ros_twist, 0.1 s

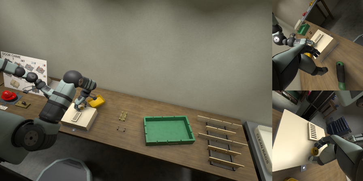R 437 -137 80, 0 1 -100, -76 65 0, 37, tips 13 14 104, 20 64 105, 5 64 105, -8 34 56. L 399 59 148, -2 2 -100, 2 100 2, 47, tips 13 -9 104, 20 -69 105, 5 -69 105, -8 -34 55. Base. Camera -93 -661 972, 67 14 -72, 26 -97 5

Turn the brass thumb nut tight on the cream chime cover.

right_twist: {linear: {x: 0.001, y: 0.004, z: -0.002}, angular: {x: 0.01, y: -0.01, z: 1.51}}
right_gripper: {position: 0.033}
right_thumb: {thumb_x: -0.001, thumb_y: 0.026, thumb_z: 0.000}
right_index: {index_x: 0.000, index_y: -0.020, index_z: 0.000}
right_middle: {middle_x: 0.000, middle_y: -0.019, middle_z: 0.000}
right_ring: {ring_x: 0.000, ring_y: 0.000, ring_z: 0.000}
left_twist: {linear: {x: 0.000, y: 0.000, z: 0.000}, angular: {x: 0.00, y: 0.00, z: 0.00}}
left_gripper: {position: 0.047}
left_thumb: {thumb_x: 0.000, thumb_y: 0.000, thumb_z: 0.000}
left_index: {index_x: 0.000, index_y: 0.000, index_z: 0.000}
left_middle: {middle_x: 0.000, middle_y: 0.000, middle_z: 0.000}
left_ring: {ring_x: 0.000, ring_y: 0.000, ring_z: 0.000}
cmd_vel: {linear: {x: 0.000, y: 0.000}, angular: {z: 0.00}}
